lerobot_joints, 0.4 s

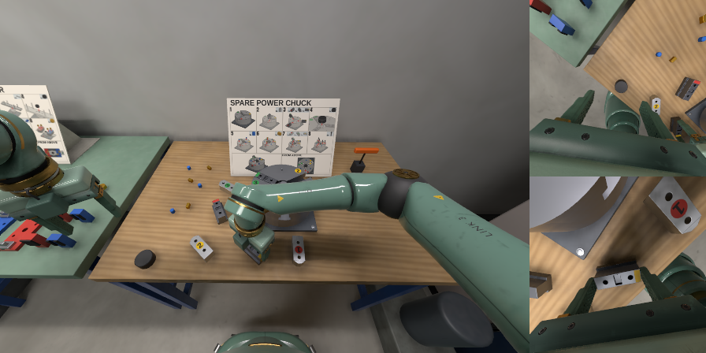R joints 78 7 -95 103 -144 106 103, 354 36 42, 0 0 -100, -64 -77 1, 76. L joints 113 87 -101 129 131 -114 -71, 345 379 196, -1 -1 -100, 49 -87 0, 80. Torso joints 321. Base. Camera 153 1 538, 69 1 -72, 1 -100 0
{"right_j1.pos": 78.0, "right_j2.pos": 7.2, "right_j3.pos": -94.7, "right_j4.pos": 102.8, "right_j5.pos": -144.2, "right_j6.pos": 106.4, "right_j7.pos": 102.6, "right_grip.pos": 69, "left_j1.pos": 112.7, "left_j2.pos": 86.8, "left_j3.pos": -100.6, "left_j4.pos": 129.0, "left_j5.pos": 131.4, "left_j6.pos": -113.6, "left_j7.pos": -71.2, "left_grip.pos": 73, "t1.pos": 321.4, "forward.pos": 0.0, "left.pos": 0.0, "turn_left.pos": 0.0}

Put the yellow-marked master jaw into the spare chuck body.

{"right_j1.pos": 84.9, "right_j2.pos": 7.8, "right_j3.pos": -92.1, "right_j4.pos": 106.9, "right_j5.pos": -138.4, "right_j6.pos": 109.0, "right_j7.pos": 94.6, "right_grip.pos": 58, "left_j1.pos": 112.7, "left_j2.pos": 86.9, "left_j3.pos": -100.6, "left_j4.pos": 129.0, "left_j5.pos": 131.4, "left_j6.pos": -113.6, "left_j7.pos": -71.2, "left_grip.pos": 73, "t1.pos": 321.6, "forward.pos": 0.0, "left.pos": 0.0, "turn_left.pos": 0.0}
